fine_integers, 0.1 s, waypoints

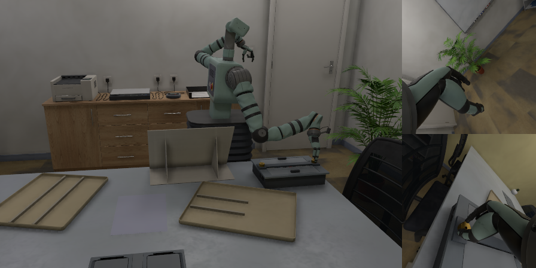R 380 -468 95, 0 0 -100, -34 -94 0, 10, tips 16 24 105, 14 56 105, 5 38 53. L 262 464 488, 0 -1 -100, -100 0 0, 34, tips 12 -7 105, 12 -72 105, 5 -37 62. Base. Camera -380 -1950 742, 12 94 -31, 99 -12 0
38025,-46771,9528,-30937,5351,-43,988,1630,2450,10452,1429,5615,10468,537,3779,5263,26247,46420,48800,22121,-22226,32,3418,1236,-736,10462,1220,-7172,10534,519,-3657,6202,0,0,0

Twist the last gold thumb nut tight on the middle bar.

37603,-46920,9128,-31033,4482,68,1047,1625,2394,10441,1429,5770,10470,537,3781,5255,26186,46305,48922,22124,-22215,26,3508,1230,-676,10463,1223,-7243,10529,521,-3656,6154,0,-1,-1
